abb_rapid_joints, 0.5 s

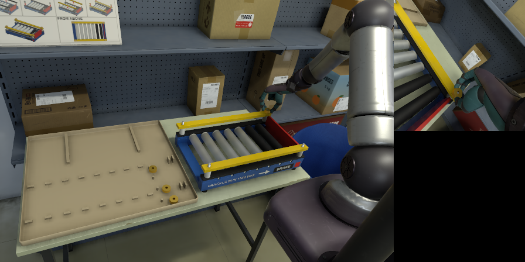R joints 26 50 -5 84 61 39 -101, 608 -195 128, 0 0 -100, 90 43 0, 18, tips 9 31 123, 24 62 124, 5 65 125, -10 42 57, -22 41 51. Torso joints 666. Base. Camera -156 539 710, 71 -38 -59, -39 -91 13
MoveAbsJ [26.3,49.8,-5.2,84.3,60.8,39.1,-101.0], vmax, fine, tool0;
g_MoveTo 17.7;
Set_thumb [9.4,30.9,123.2];
Set_index [24.2,62.4,124.4];
Set_middle [5.3,64.9,125.0];
Set_ring [-9.7,41.6,56.6];
Set_little [-21.7,40.5,51.5];
Set_torso [666.0];
Set_base [0.0,0.0,0.0];

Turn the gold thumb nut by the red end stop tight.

MoveAbsJ [22.7,46.9,-7.1,90.1,68.2,28.0,-94.3], vmax, fine, tool0;
g_MoveTo 1.9;
Set_thumb [22.4,65.0,107.2];
Set_index [21.3,47.5,118.8];
Set_middle [4.9,46.3,116.4];
Set_ring [-10.7,42.5,55.7];
Set_little [-21.5,41.1,51.0];
